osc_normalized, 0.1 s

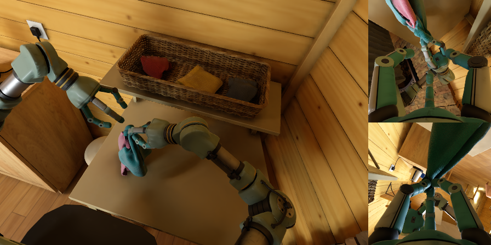R 481 60 273, 12 84 -54, -99 14 0, 4, tips 0 -6 148, 9 7 147, -10 8 148. L 471 110 354, 6 -71 -71, 100 0 9, 70, tips 0 43 147, 37 -21 147, -38 -21 146. Base. Camera 118 -174 874, 60 13 -79, 29 -95 7

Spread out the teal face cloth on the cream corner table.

[0.000, 0.000, 0.000, 0.000, 0.000, 0.000, 0.28, 0.000, 0.000, 0.000, 0.000, 0.000, 0.000, 0.000, 0.000, 0.000, -0.003, 0.007, -0.012, 0.000, 0.000, 0.000, 0.01, 0.000, 0.000, 0.000, 0.000, 0.000, 0.000, 0.000, 0.000, 0.000, 0.000, 0.000, 0.000]
